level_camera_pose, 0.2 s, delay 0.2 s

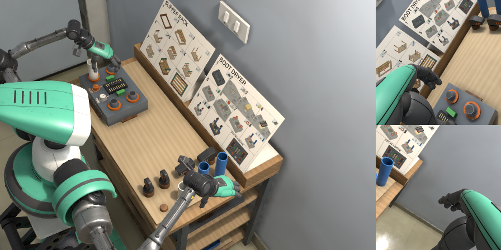R 160 1273 737, 0 100 0, 84 0 54, 96, tips 15 -12 123, 21 106 124, 4 106 125, -13 107 122, -28 104 102. L -275 1302 1342, 0 100 0, -100 0 -6, 67, tips 15 -6 125, 24 -88 126, 6 -88 126, -10 -40 66, -21 -39 60. Base. Camera 2378, 4 77 63, 100 -5 0
R540818434500600500584500554096t500500500i500500500m500500500r500500500l500500500 L431825585500600500400500494067t500500500i500500500m500500500r500500500l500500500 B500500500

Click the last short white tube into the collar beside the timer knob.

L445830563500600500400500495067i500501500
